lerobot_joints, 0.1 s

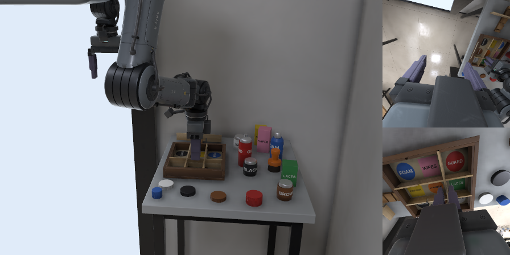R joints -26 -9 13 106 8 -79 66, 252 -303 51, 0 1 -100, -100 -1 0, 14. L joints 111 -8 -130 114 -43 4 -154, 320 -21 288, 0 0 -100, 0 -100 0, 94. Torso joints 653. Base. Camera -831 -408 555, 93 10 -35, 11 -99 0
{"right_j1.pos": -26.0, "right_j2.pos": -8.7, "right_j3.pos": 13.3, "right_j4.pos": 106.2, "right_j5.pos": 8.0, "right_j6.pos": -79.1, "right_j7.pos": 65.9, "right_grip.pos": 15, "left_j1.pos": 111.4, "left_j2.pos": -7.8, "left_j3.pos": -129.8, "left_j4.pos": 113.8, "left_j5.pos": -43.3, "left_j6.pos": 4.3, "left_j7.pos": -154.3, "left_grip.pos": 100, "t1.pos": 652.5, "forward.pos": 0.0, "left.pos": 0.0, "turn_left.pos": 0.0}

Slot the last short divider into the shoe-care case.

{"right_j1.pos": -24.6, "right_j2.pos": -7.0, "right_j3.pos": 11.6, "right_j4.pos": 108.3, "right_j5.pos": 9.3, "right_j6.pos": -83.0, "right_j7.pos": 66.9, "right_grip.pos": 15, "left_j1.pos": 111.4, "left_j2.pos": -7.8, "left_j3.pos": -129.8, "left_j4.pos": 113.8, "left_j5.pos": -43.3, "left_j6.pos": 4.3, "left_j7.pos": -154.3, "left_grip.pos": 100, "t1.pos": 652.4, "forward.pos": 0.0, "left.pos": 0.2, "turn_left.pos": 0.0}
